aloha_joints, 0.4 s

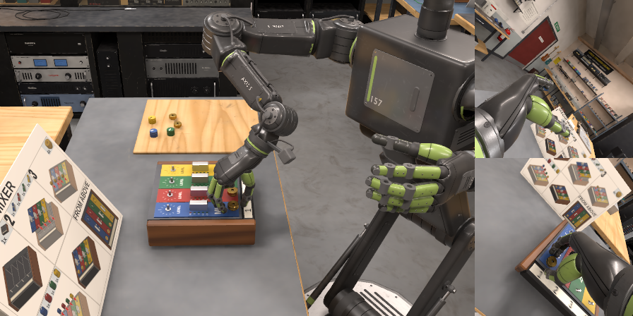R joints 97 30 -111 117 52 -83 113, 463 -103 88, -1 0 -100, 95 -31 -1, 33, tips 15 23 124, 24 71 125, 6 71 125, -10 40 64, -22 39 56. L joints 22 28 19 138 43 -62 92, 469 257 419, 63 -77 9, -76 -64 -13, 96, tips 15 12 123, 21 -106 124, 4 -106 125, -13 -107 122, -28 -104 102. Torso joints 454. Base. Camera 951 600 782, -48 -68 -55, -82 57 2
[0.381, 0.488, 0.334, 2.405, 0.751, -1.074, 1.605, 1.00, 0.015, 0.012, 0.123, 0.021, -0.106, 0.124, 0.004, -0.106, 0.125, -0.013, -0.107, 0.122, -0.028, -0.104, 0.102, 1.689, 0.528, -1.941, 2.050, 0.901, -1.455, 1.964, 0.34, 0.015, 0.023, 0.124, 0.024, 0.071, 0.125, 0.006, 0.071, 0.125, -0.010, 0.040, 0.064, -0.022, 0.039, 0.056, 0.454, 0.000, 0.000, 0.000]

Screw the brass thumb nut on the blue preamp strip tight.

[0.372, 0.484, 0.335, 2.405, 0.751, -1.067, 1.600, 1.00, 0.015, 0.012, 0.123, 0.021, -0.106, 0.124, 0.004, -0.106, 0.125, -0.013, -0.107, 0.122, -0.028, -0.104, 0.102, 1.734, 0.707, -2.014, 2.094, 0.833, -1.003, 1.418, 0.34, 0.016, 0.022, 0.124, 0.024, 0.071, 0.126, 0.006, 0.071, 0.125, -0.010, 0.040, 0.065, -0.022, 0.039, 0.059, 0.457, 0.000, 0.000, 0.000]
